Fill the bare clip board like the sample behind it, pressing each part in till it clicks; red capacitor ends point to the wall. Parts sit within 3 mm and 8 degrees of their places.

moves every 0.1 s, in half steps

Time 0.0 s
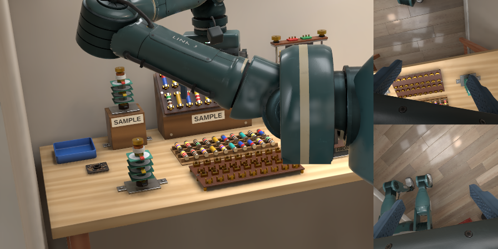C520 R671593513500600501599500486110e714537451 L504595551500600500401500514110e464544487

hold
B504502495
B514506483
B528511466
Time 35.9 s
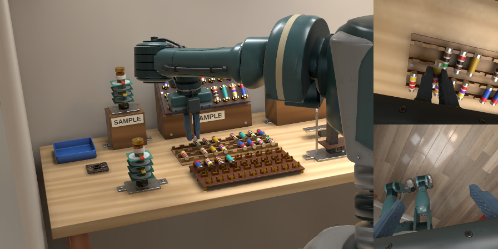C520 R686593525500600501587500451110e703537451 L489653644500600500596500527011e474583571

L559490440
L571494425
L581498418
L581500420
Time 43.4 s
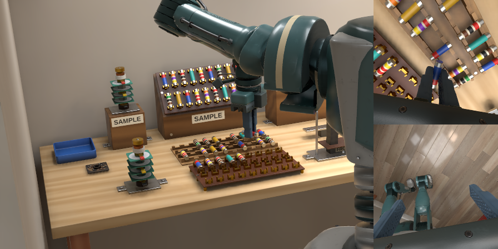C520 R686593525500600501587500451110e703537451 L528651636500600500548500588011e487557586

L498502468500388502500
L498502468500388502500
L496500467498388500500
L496500467498388500500e488488483
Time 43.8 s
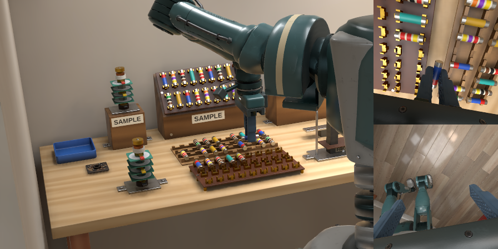C520 R686593525500600501587500451110e703537451 L528651629500600500469500595011e484556582

L496500465500388502500e497478488
L496500467500388502500e499476488
L496500467500388500500e499476488
L496500467498392500500e503474490
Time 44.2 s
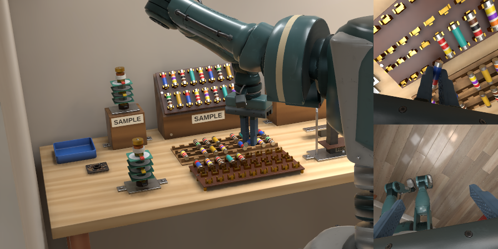C520 R686593525500600501587500451110e703537451 L527651623500600500414500551011e484551580

L497500470498398500500e507472493
L497504475500416500500
L498506484500436500500
L499510490500460500500
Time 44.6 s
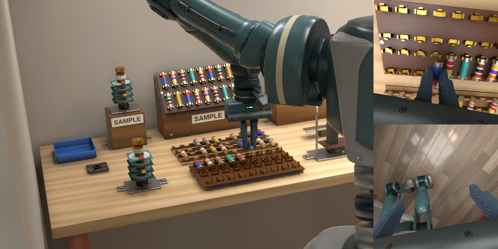C520 R686593525500600501587500451110e703537451 L526652617500600500402500482011e485546578

L499512494500480500500
L500508496500492500500
L500504498
hold
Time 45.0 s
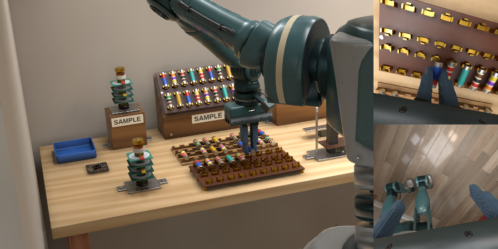C520 R686593525500600501587500451110e703537451 L526654616500600500404500472011e485547579

hold
L504504504
L505508507500502500500
L503512506
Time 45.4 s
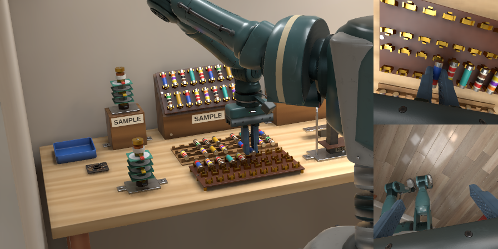C520 R686593525500600501587500451110e703537451 L527655617500600500404500473011e485548580

L502512502
L502514500
L500516500
L500520500
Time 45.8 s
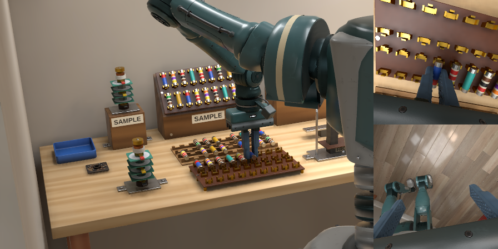C520 R686593525500600501587500451110e703537451 L527658617500600500404500473011e485551581

L500522500
L500518500
hold
L500510500500500500500
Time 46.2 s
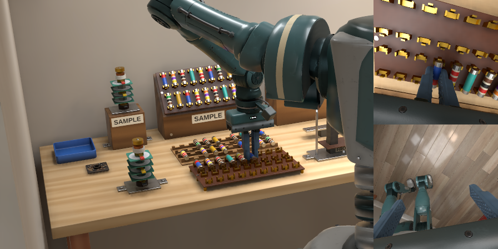C520 R686593524500600501587500451110e703537451 L527659617500600500404500473011e485552582

L500498500
L500496500
hold
hold
hold
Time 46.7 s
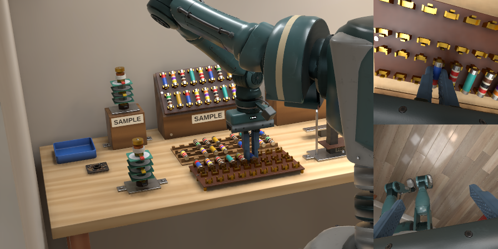C520 R686593525500600501587500451110e703537451 L527659617500600500404500473011e485552581

L500500500
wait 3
L500500500500500500510
L500500500500500500506
hold
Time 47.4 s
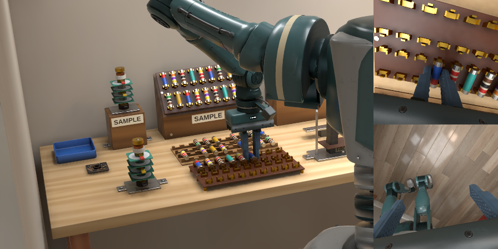C520 R686593525500600501587500451110e703537451 L527659617500600500404500473018e485552581

hold
hold
L500484500
L500464502
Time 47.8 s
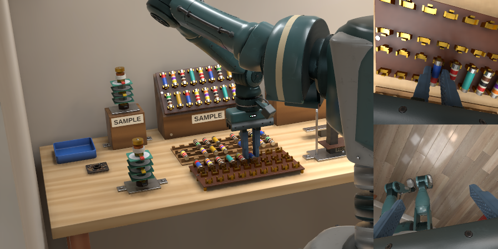C520 R686593525500600501587500451110e703537451 L527656617500600500404500473017e485551581

L507460511
L514472524
L525486551e519510526
L534492576e539512547
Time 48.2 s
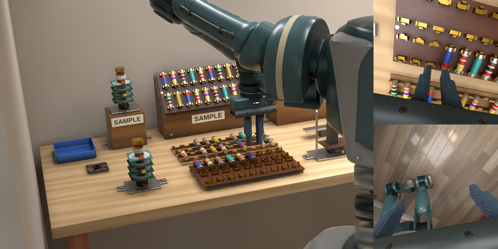C520 R686593525500600501587500451110e703537451 L530651623500600500404500473017e487549582

L542494591e560508559
L548496596e572504560
L543502583
L535508566
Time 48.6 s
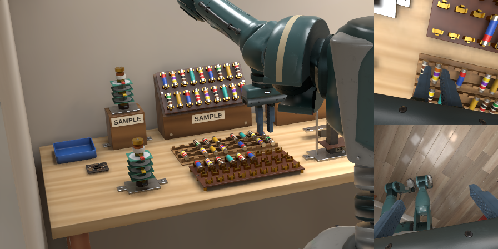C520 R686593525500600501587500451110e703537451 L540651643500600499404499473017e501551594

L522516543
L510522523
L503518508
hold
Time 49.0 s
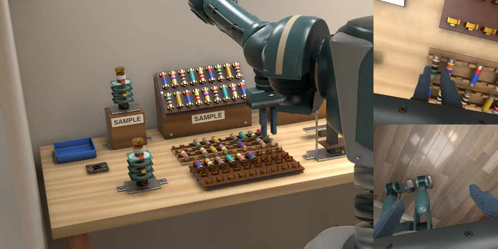C520 R686593525500600501587500451110e703537451 L542655647500600499404500473017e507554599

hold
hold
L500514502
L502526504
L502530502
